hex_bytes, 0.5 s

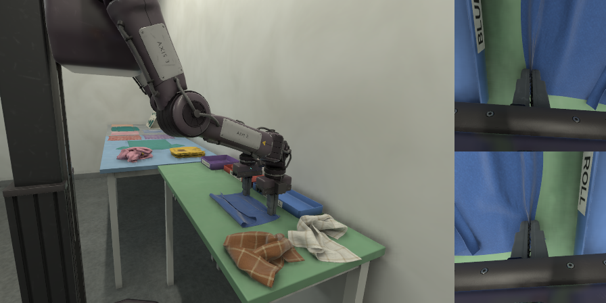R 161 352 723, 0 100 0, 90 0 43, 2. L 89 352 882, 0 100 0, -90 0 -43, 2. Base. Camera 365, 1 21 98, 100 -3 0

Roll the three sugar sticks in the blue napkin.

7F97AF706800800800FFA7EF857702800800800FF5800800800
